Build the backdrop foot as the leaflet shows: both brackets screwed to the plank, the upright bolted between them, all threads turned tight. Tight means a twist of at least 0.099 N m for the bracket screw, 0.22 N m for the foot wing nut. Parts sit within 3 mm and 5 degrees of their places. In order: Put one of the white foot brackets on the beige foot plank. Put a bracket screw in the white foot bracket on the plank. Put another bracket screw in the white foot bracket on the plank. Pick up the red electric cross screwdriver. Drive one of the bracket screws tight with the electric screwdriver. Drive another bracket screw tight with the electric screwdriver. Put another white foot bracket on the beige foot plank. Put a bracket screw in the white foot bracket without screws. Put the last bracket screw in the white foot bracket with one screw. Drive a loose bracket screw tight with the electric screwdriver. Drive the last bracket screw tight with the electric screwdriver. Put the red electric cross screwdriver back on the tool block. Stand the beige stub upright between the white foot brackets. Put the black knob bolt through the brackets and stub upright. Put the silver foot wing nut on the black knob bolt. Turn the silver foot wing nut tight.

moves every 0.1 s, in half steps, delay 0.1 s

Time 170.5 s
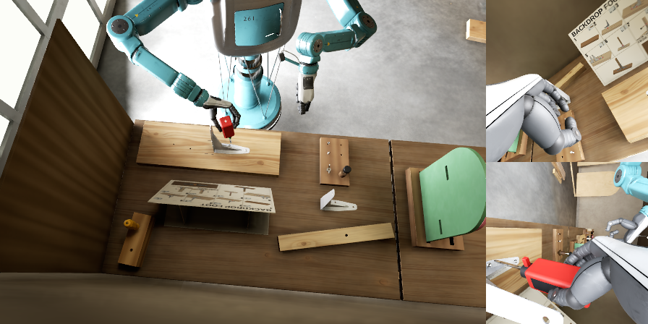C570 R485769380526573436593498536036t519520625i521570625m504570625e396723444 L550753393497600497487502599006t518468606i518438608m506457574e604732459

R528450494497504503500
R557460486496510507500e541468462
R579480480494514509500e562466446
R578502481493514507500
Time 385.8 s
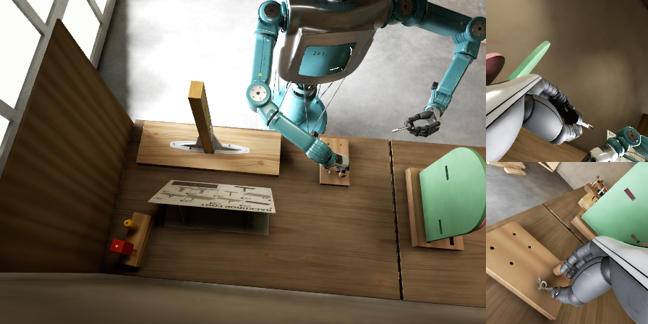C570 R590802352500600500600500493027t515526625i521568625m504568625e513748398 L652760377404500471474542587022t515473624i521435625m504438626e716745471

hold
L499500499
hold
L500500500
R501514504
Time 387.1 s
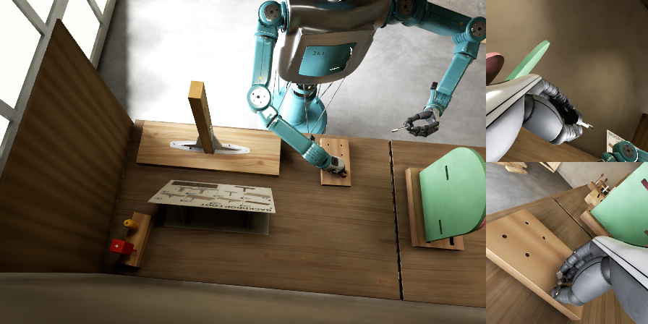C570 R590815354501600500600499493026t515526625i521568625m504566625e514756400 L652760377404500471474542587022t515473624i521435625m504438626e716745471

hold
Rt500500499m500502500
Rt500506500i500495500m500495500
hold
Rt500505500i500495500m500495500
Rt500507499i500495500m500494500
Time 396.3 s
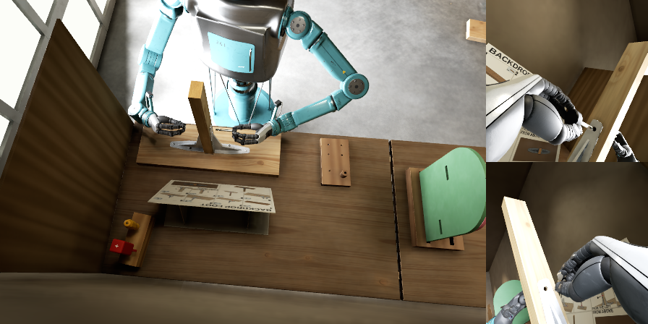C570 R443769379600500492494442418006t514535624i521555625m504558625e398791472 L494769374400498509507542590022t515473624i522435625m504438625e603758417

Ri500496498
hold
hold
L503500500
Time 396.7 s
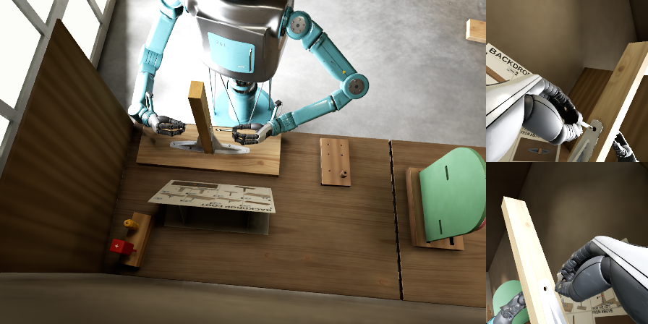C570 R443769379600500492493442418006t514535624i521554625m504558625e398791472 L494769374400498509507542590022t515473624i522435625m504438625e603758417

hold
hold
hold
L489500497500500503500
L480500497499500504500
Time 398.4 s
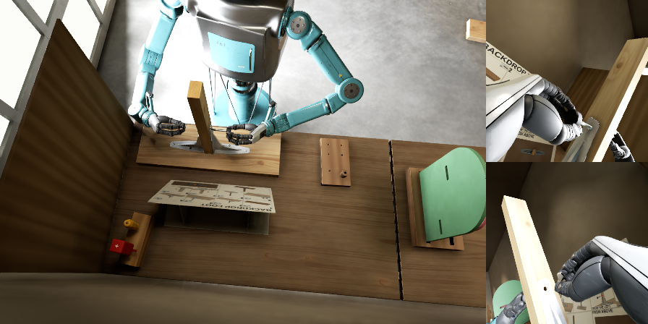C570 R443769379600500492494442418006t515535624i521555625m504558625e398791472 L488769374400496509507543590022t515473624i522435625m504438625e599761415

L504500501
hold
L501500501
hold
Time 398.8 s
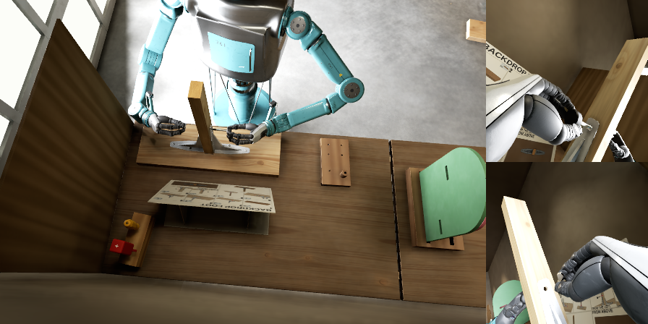C570 R443769379600500492493442418006t515535624i521555625m504558625e398791472 L489769375401496509507543590022t515473624i522435625m504438625e600761415

hold
hold
hold
L497500500
hold
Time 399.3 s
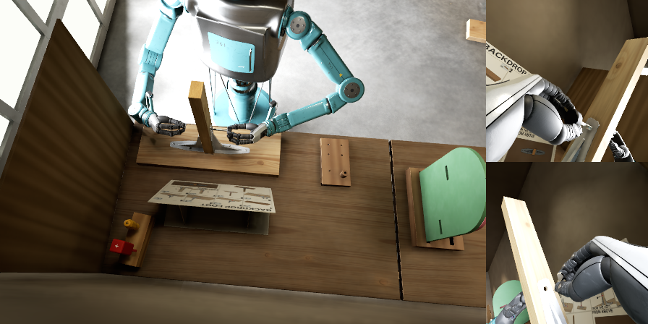C570 R443769379600500492493442418006t515535624i521555625m504558625e398791472 L489769375401496509507543590022t515473624i522435625m504438625e600761416

L494500500
L494500500
L496500501
hold
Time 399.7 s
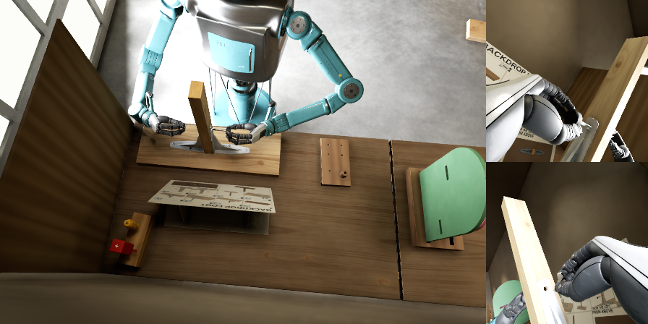C570 R443769379600500492493442418006t515535624i521555625m504558625e398791472 L488769375401496509507543590022t515473624i522435625m504438625e599761415

hold
L500500500
L497500500
L483500500
L469500500
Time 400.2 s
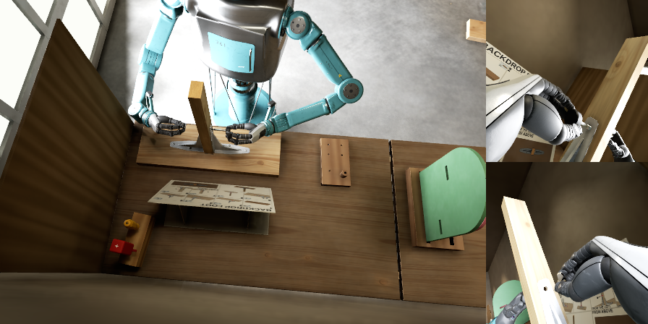C570 R443769379600500492493442418006t515535624i521555625m504558625e398791472 L488769375401496509507543590022t515473624i522435625m504438625e599762415

L463500500e473514485
L465498502e474512486
L473498502e480510489
L482500501
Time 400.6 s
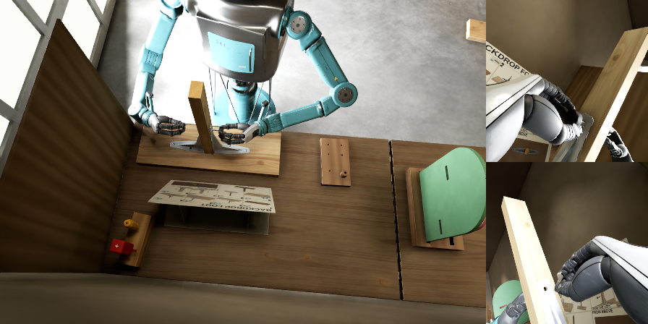C570 R443769379600500492493442419006t515535624i521555625m504558625e398791472 L480769375401496510507543590022t515473624i522435625m504438625e594765412

Rt501510497i500497499m500492496 L490500501
hold
hold
hold
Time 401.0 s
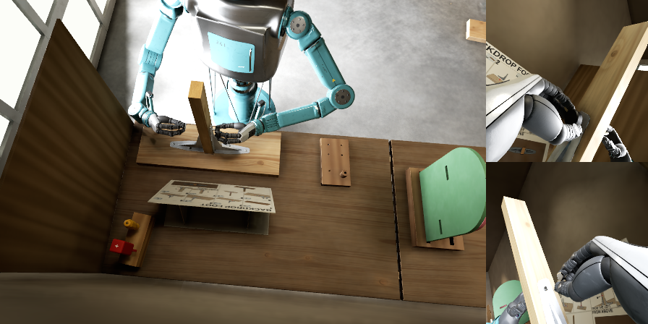C570 R443769379600500492493442418006t515535624i521555625m504558625e398791472 L478769375401496510507543590022t515473624i522435625m504438625e592766411

L492500500
L484500501t502483495m500505499
L482500501
L483500500
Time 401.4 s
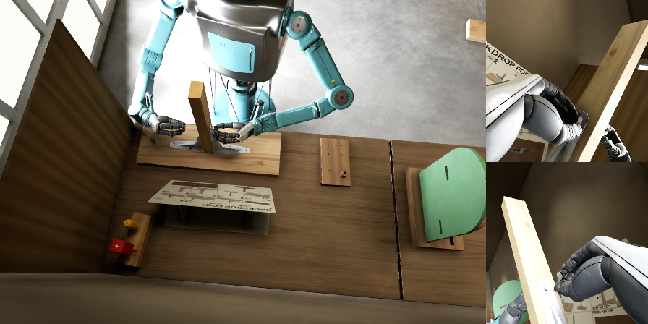C570 R443769379600500492493442418006t516535624i521555625m504557625e398791472 L476769376401496510507543590022t515473624i522435625m504438625e591767411

hold
L497500500
hold
hold
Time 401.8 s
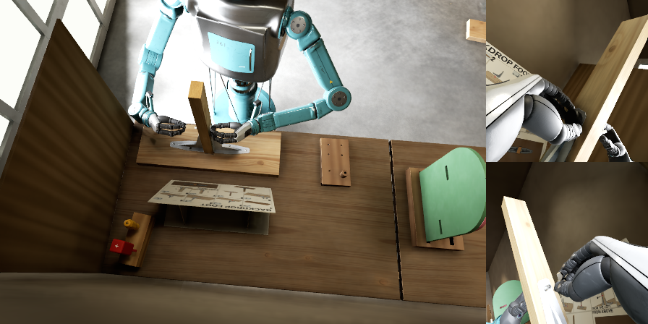C570 R443769379600500492494442418006t516535624i521555625m504557625e398791472 L474769376401496509507543590022t515473624i522434625m503438626e589768411

R516498499
R530496498
R535496498
R533496496
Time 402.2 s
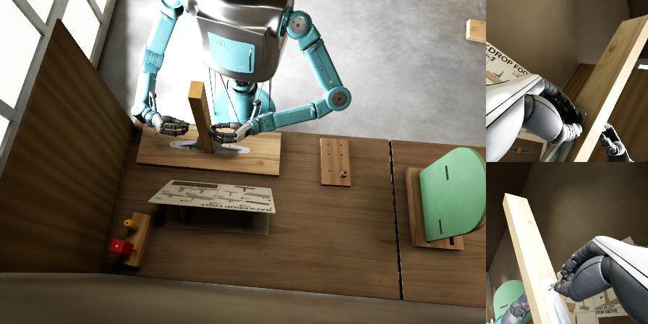C570 R447768379600500492493442418006t516535624i521555625m504557625e399791472 L474769376401496509507543590022t515473624i522434625m503438626e589768411

R525498497
R518500499
R514500500
R513500499t499510497m500494498
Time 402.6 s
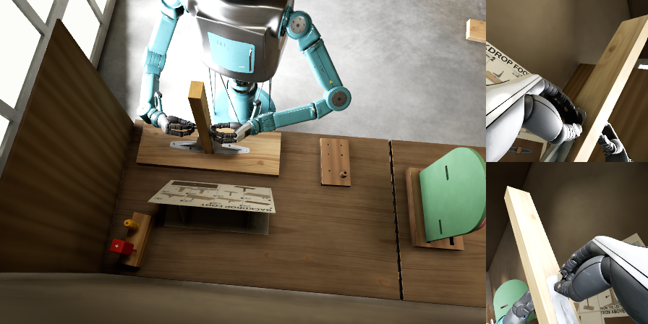C570 R452768378600500492493442418006t516535624i521555625m504557625e402792471 L474769376401496509507543590022t515473624i522434625m503438626e589768411

hold
hold
hold
R504500499
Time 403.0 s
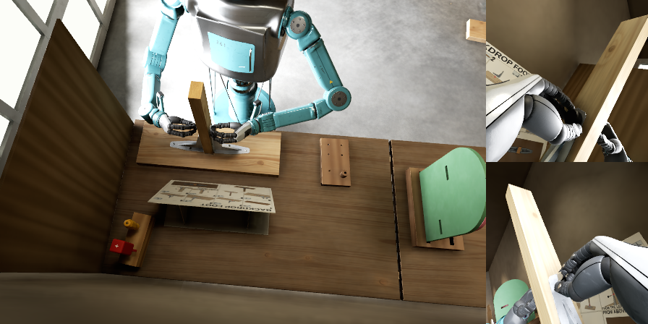C570 R453768378600500492494442418006t515535624i521555625m503557625e402793471 L474769376401496509507543590022t515473624i522434625m503438626e589768411

R508500500
R511500500
R510500499
hold
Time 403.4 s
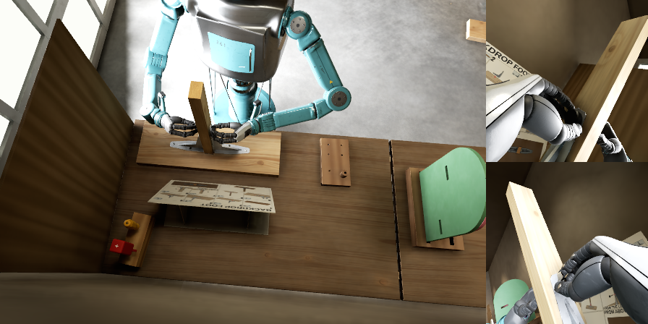C570 R455768378600500492493442418006t515535624i521555625m503557625e403793471 L474769376401496509507543590022t515473624i522434625m503438626e589768411

R503500500t499511497i500496499m501494497
Rt499513495i500495498m501493496
Rt499515495i500494498
R503500500504498499500t499516494
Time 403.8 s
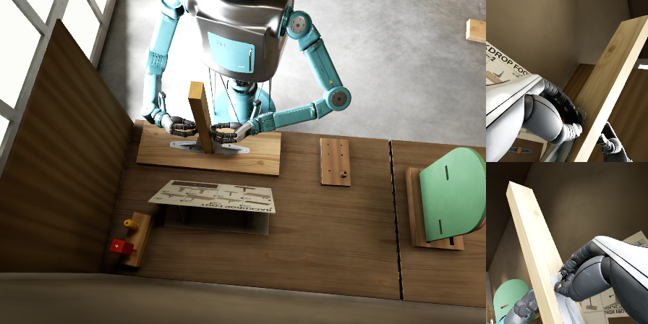C570 R455768378600500492493442418006t515535624i521554625m504557625e403793471 L474769375400496509507543590022t515473624i522434625m503438626e589768411

R501500499531498497500
R503500497561500495500e424458514
R503498497572500495500t499513496i499497499m501493497 Li498512497m501505498
R503500497574500494500t500514495i499497498m501492496
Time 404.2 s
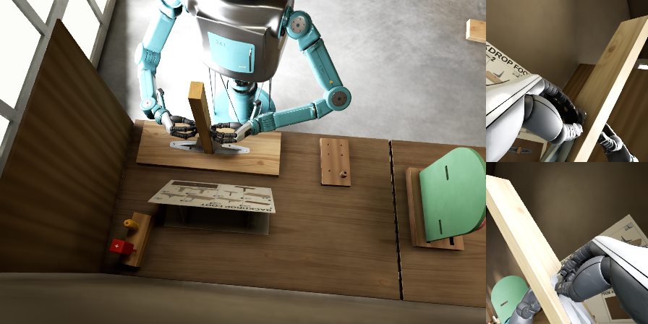C570 R455768378600500493493475403005t514535624i522553624m504558625e390785473 L474769376400496509507543590022t516473624i522434625m503438626e589768411

R504502496575500495500t501515495i499496498m501491496
R503502497576500494500
R501500499576500494500t502516495e442356462
R501502499575500495500
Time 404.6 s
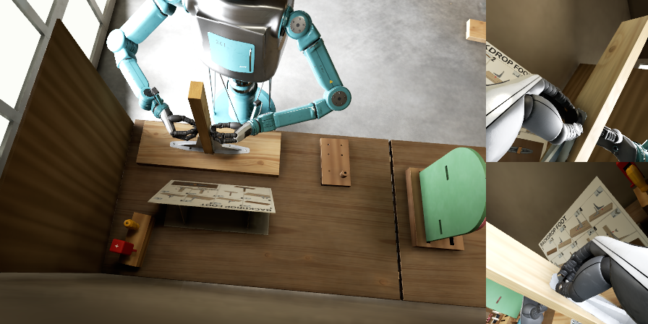C570 R455768377600499492493524403005t513535624i521553624m504558625e377767469 L474769375400496509507543590022t517473624i521434626m504438625e589768411

R500502497575500495500 Lt499484496i500512496
R500502497571500497500
R500502497545500500500e506438475
hold
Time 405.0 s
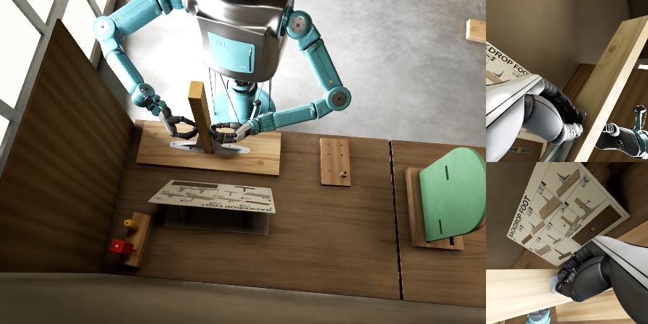C570 R455768377600499491494570428005t513536624i521553624m504558625e372740461 L474769376401496509507543590022t516473624i521435625m504438625e589768411

Rt502513496i500498500
Rt503514495i500497499
Rt502512496m500493497
Rt500504499i500499499m500498499
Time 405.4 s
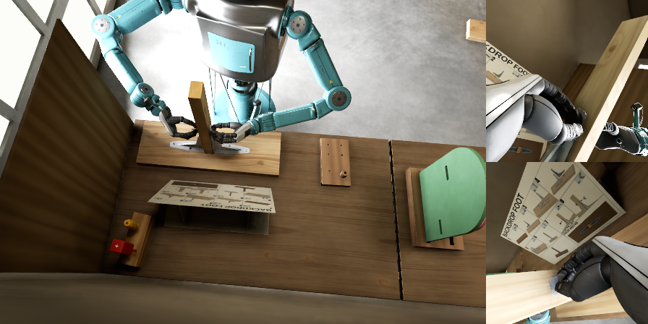C570 R455769377600500492494570429005t514536624i521554625m504558625e373739461 L474769376401496509507543590022t516473624i521435625m504438625e589768411

Rt499499500i499500500m500501500
Rt499499500i500501500m500502500
Rt500498500i500502500m500502500
Rt500498500i500503500m500503500
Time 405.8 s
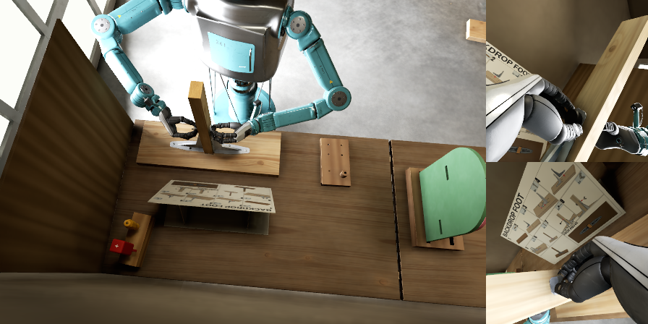C570 R455769377600500492494570429009t514533624i521554624m504560625e373739461 L474769376401497509507543590022t516473624i521435625m504438625e589768411

Rt500497500i500504500m500503500
R500500500501500499500i500504500m500501500
Rt500499500i500502500
R500498500500500500500i500502500
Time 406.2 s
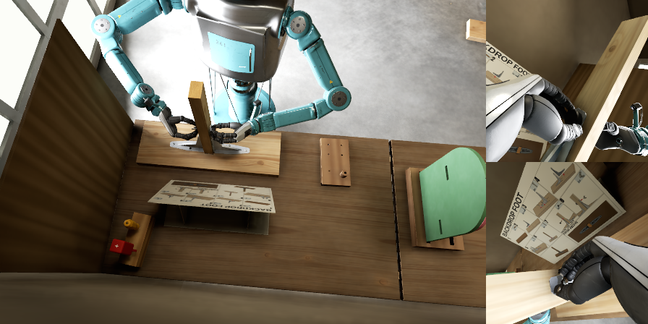C570 R455769377600499492495571430015t514531624i521559624m504562625e373740460 L474769376401497509507543590022t515473624i521435625m504438625e589768411

Rt501500500i500502501m500501500
R500500500i500503501
hold
Rt501500500i500501500
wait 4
R503500500
hold
hold
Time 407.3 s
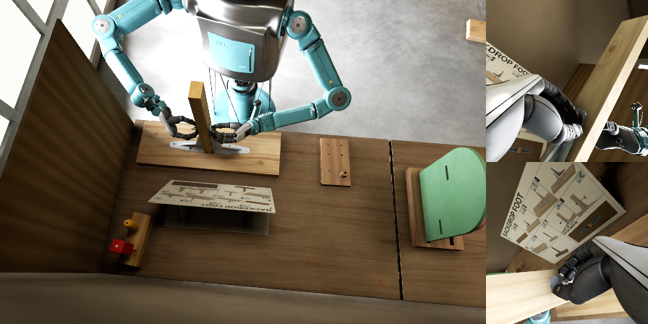C570 R455769377600500492494571429017t515531624i521562625m504563625e373739460 L474769376401497509507543590022t515473624i521435625m504438625e589768411

R499498499500492494500
R497498497506486486500
R496502496538486479500e518534482
R494506497572488476500e527520470
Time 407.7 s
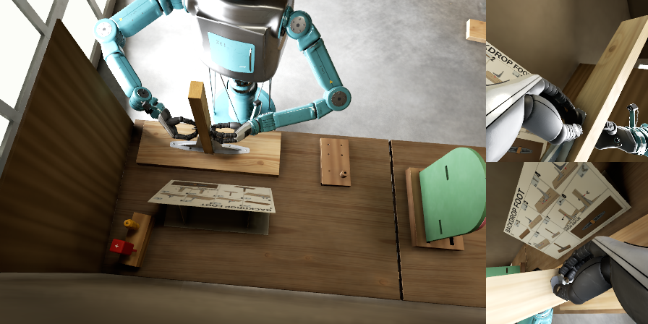C570 R455768377600493498504574433016t515531624i521562625m504563625e374744460 L474769376401496509507543590022t515473624i521435625m504438625e589768411

R496506499589494481500i500501500e530506465
R499506501592498490500
R500506503592498493500e537498460
R500502503586500493500e539512463
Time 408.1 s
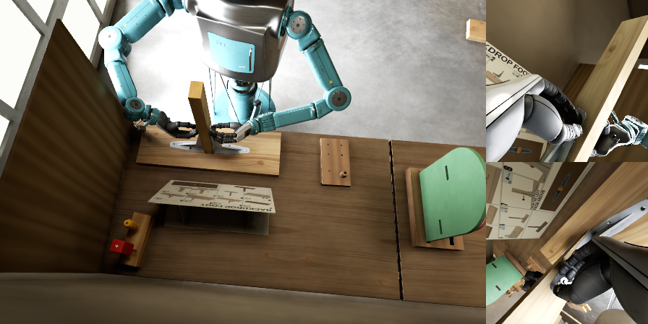C570 R454769376598482493517598492018t515530624i521563625m504564625e380745453 L474769376401496509507543590022t515473624i521435625m504438625e589768411

R500504503557500497500
Rm501499500
hold
hold
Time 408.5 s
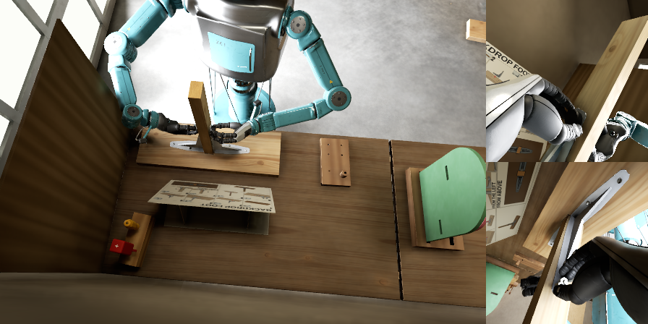C570 R454770376598483487519595525018t514530624i521563625m504564625e385746448 L474769376401496509507543590022t515473624i521435625m504438625e589768411

R492498500460500503500t501501500m500498500
R482496499421500506500
R472494500398500506500m500499500
R472494500388500508500m500501500
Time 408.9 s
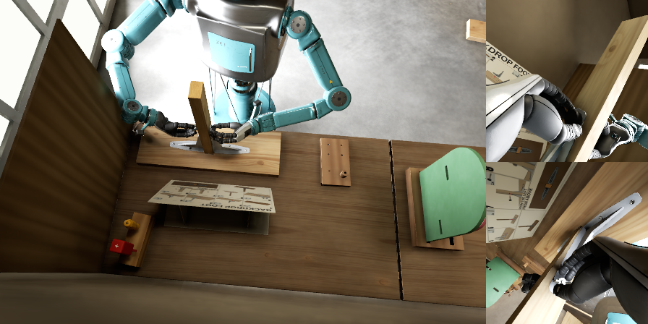C570 R452769377598483494517598487017t515531624i521563625m505562625e381748452 L474769376401497509507543590022t515473624i521435625m504438626e589768411

R483494500384500509500
R494494503384500509500e493566547
R500494503385500508500
R500494503384500506500
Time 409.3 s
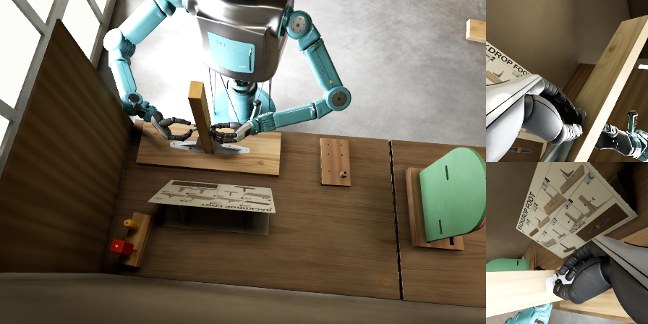C570 R449768377599491507511555417017t515531624i521563625m505563625e377760463 L474770376401496509507543590022t515473624i521435625m504438626e589768411

R500496503384500506500
R500498506384500506500e574588505
R501498507384500506500
R501500507383500508500
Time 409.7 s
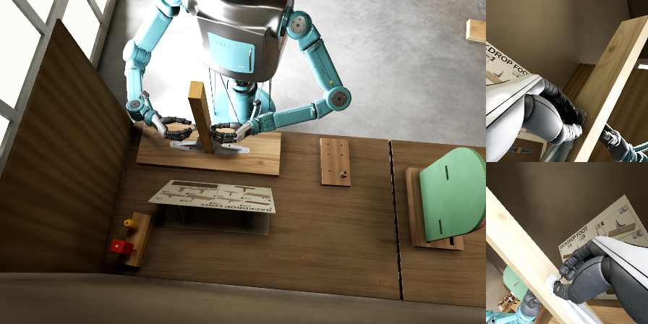C570 R449767378599505509510474404017t515531624i521563625m505563625e388780467 L474769376401497510507543590022t515473624i521435625m504438626e589768410

R503502506383500508500
R503504506384498509500e565494437
R503502506384498509500
R503502506387498509500
